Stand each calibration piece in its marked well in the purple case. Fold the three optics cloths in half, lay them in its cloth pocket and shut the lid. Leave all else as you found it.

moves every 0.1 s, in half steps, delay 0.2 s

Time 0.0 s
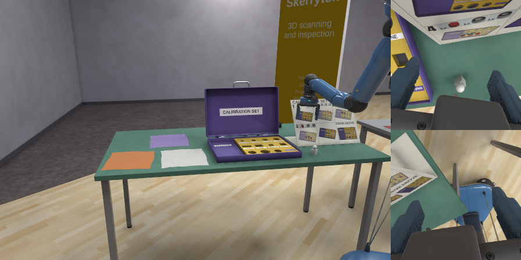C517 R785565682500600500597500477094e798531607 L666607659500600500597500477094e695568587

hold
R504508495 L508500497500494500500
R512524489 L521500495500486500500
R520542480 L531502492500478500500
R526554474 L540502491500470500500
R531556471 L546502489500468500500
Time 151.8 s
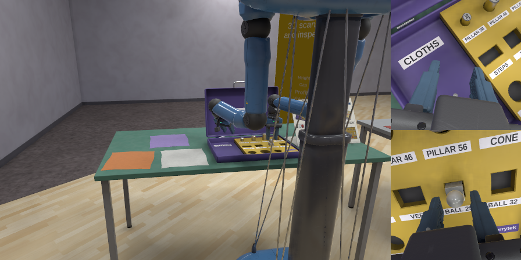C517 R612632644500600500599500515038e655572577 L548619639539576551580500440043e562574538

R555482512500468500500
R557482511499466498503
R557482511500466497500
R555484512502468499500
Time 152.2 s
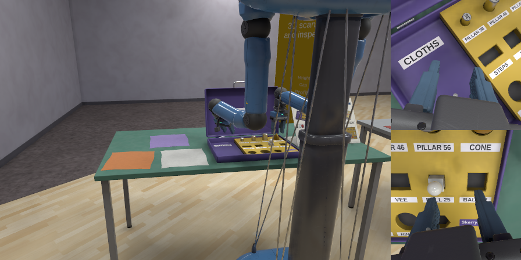C517 R622624646499600500594501534049e658573575 L548619639539576551580500440043e562574538

R554484511500468500500
R549486510500470500504
R537488508499478498500
R528492505500484497500
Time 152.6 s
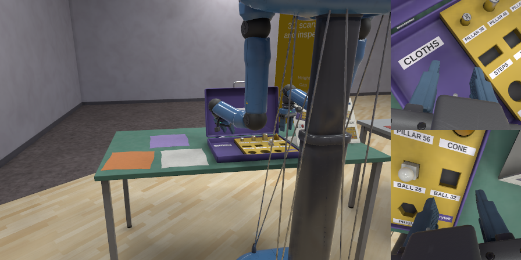C517 R634620649499600500582501557052e661573574 L548619639539576551580500440043e562574538

R515496504502492499500
R503498500500498500500
hold
R500500500
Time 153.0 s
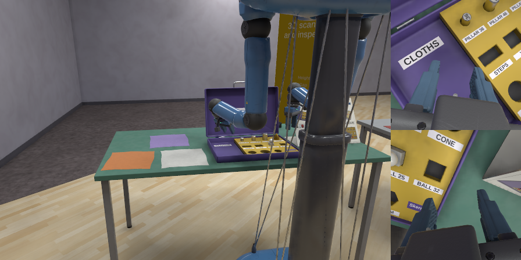C517 R640618650500600500574500567056e662573574 L548619639539576551580500440043e562574538

hold
B500502500
B500505500
B499509500
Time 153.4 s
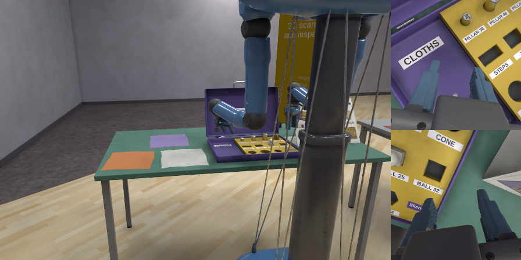C517 R640618650500600500574500567056e662573574 L548619639539576551580500440043e562574538

B499513500
B498517500
B498520500
B498523499
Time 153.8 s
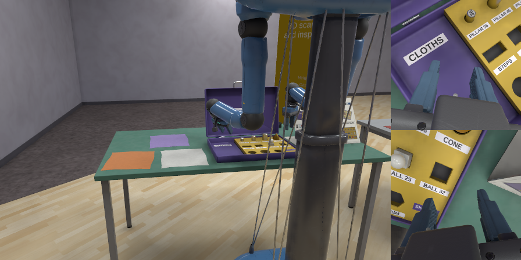C517 R636618649500600500574500567056e658573573 L544619638539576551580500440043e558574537

B498526499
B497530500
B497533500
B497536499
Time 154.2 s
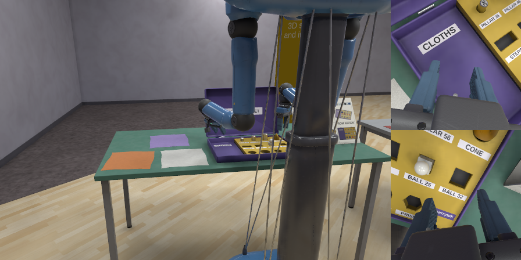C517 R626618646500600500574500567056e648573571 L533619636539576551580500440043e548574535

B497539499
B497542500
B496544500
B496546499
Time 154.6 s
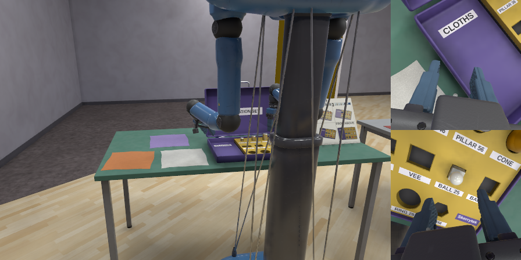C517 R609618642500600500574500567056e633573567 L517619632539576551580500439043e533574531

B496548499
B496551499
B495553499
B495554500
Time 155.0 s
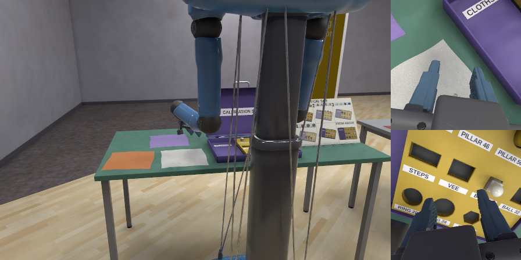C517 R589618637500600500574500567056e613573562 L497619627539576551579500439043e513574527

B495555500
B496556499
B495558499
B495559499
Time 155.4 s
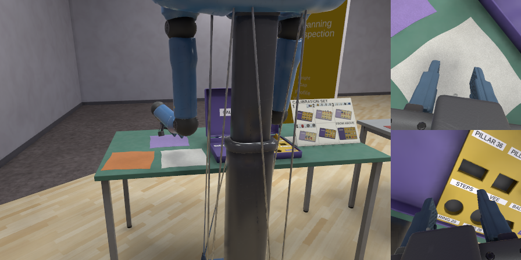C517 R565618631500600500575500567056e589573556 L473619621539576551579500439043e489574521

B495559499
B495559499
B495559500
B495558500
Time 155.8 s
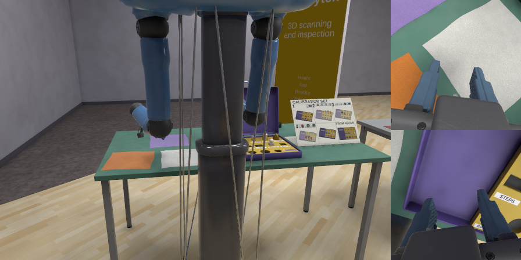C517 R540618625500600500575500566056e564573550 L447619616540576551579500439043e464574515

B495558499
B495557499
B495557499
B496555499
